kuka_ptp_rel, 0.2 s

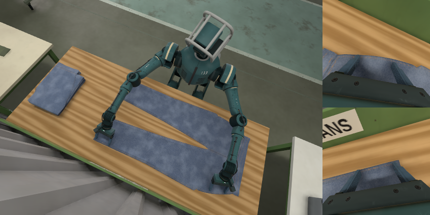R joints 82 29 -80 29 78 -45 4, 766 -393 18, 67 -4 -74, -5 -100 1, 90. L joints 81 34 -78 35 68 -50 18, 746 433 19, 63 15 -76, 23 -97 1, 89. Torso joints 251. Base. Camera 825 -26 1112, -38 -8 -92, -39 92 8

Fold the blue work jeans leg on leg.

R: PTP_REL {A1 -0.16, A2 -0.46, A3 0.17, A4 -0.85, A5 0.19, A6 0.20, A7 -0.55}
L: PTP_REL {A1 -0.11, A2 -0.24, A3 0.10, A4 -0.55, A5 0.14, A6 0.17, A7 -0.38}
L: GRIP(88.6)
